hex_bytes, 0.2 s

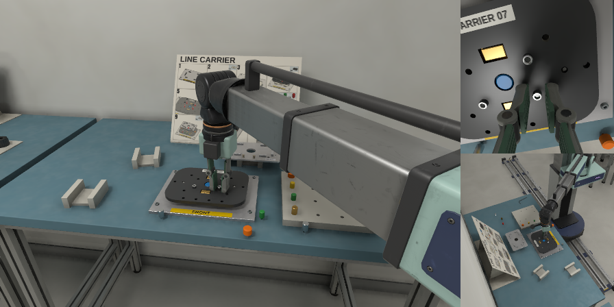R -27 386 586, 0 100 0, 94 0 -33, 17. Base. Camera 1279, 0 46 89, 100 0 0

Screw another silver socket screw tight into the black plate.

80080080080A8052BCD33800800800
